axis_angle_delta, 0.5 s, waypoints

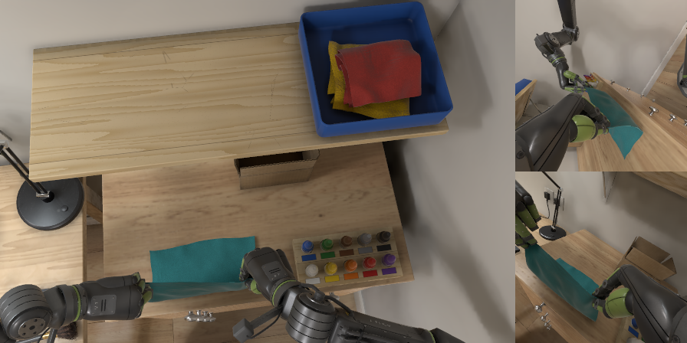R 421 -161 135, -2 26 -97, 99 12 2, 0, tips 17 38 125, 24 49 125, 8 49 126, -10 43 56, -22 42 51. L 440 54 138, 31 -21 -93, 34 94 -10, 0, tips 15 -44 125, 24 -51 126, 5 -49 126, -10 -43 56, -22 -42 51. Base. Camera 337 -149 1044, 31 -8 -95, -22 -98 1

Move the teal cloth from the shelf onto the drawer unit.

right position: -0.7 0.0 -0.9; rotation: -0.48 0.88 0.00 0.7; thumb: 0.0 1.8 -0.7; index: -0.3 -0.8 -0.3; middle: -0.2 -0.9 -0.5; ring: 0.0 0.0 0.0; little: 0.0 0.0 0.0
left position: -0.7 0.2 -1.0; rotation: 0.72 0.63 0.29 0.6; thumb: 0.1 -1.8 -0.6; index: -0.3 0.9 -0.4; middle: 0.0 0.9 -0.5; ring: 0.0 0.0 0.0; little: 0.0 0.0 0.0
base: 0.0 0.0 0.0
